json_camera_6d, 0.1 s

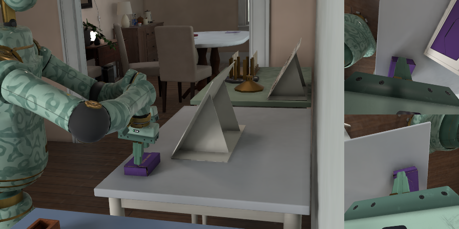R -102 136 1357, -5 92 39, -97 -14 22, 0. L -89 98 1508, 17 97 15, 95 -12 -28, 0. Base. Camera 530, -5 -97 -26
{"right": {"position": [-0.102, 0.136, 1.357], "rotation": [-0.256, 0.371, -0.893, -0.966, -0.143, 0.217], "gripper": 0.000}, "left": {"position": [-0.089, 0.098, 1.508], "rotation": [0.258, -0.195, 0.946, 0.951, -0.123, -0.285], "gripper": 0.000}, "base": [0.000, 0.000, 0.000]}

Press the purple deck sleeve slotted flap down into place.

{"right": {"position": [-0.118, 0.165, 1.344], "rotation": [-0.246, 0.345, -0.906, -0.967, -0.028, 0.252], "gripper": 0.000}, "left": {"position": [-0.071, 0.114, 1.526], "rotation": [0.257, -0.168, 0.952, 0.966, 0.007, -0.260], "gripper": 0.000}, "base": [0.000, 0.000, 0.000]}
